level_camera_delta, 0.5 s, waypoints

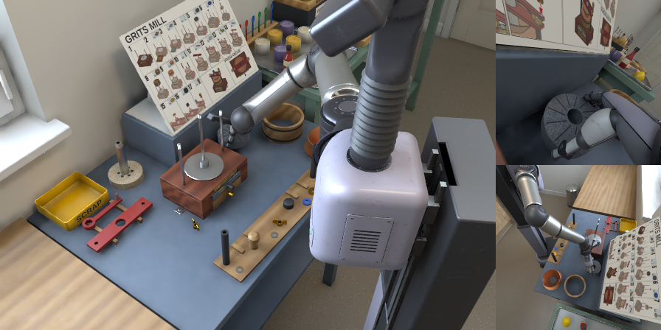R -48 987 1177, -31 94 14, 35 -2 94, 81, tips 12 -6 104, 18 96 101, 3 96 102, -11 90 102. Base. Camera 1795, 0 69 73, 100 1 0

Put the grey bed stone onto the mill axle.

R542308540500478501493t501531502i499481505m500488502r501496501 B500500500
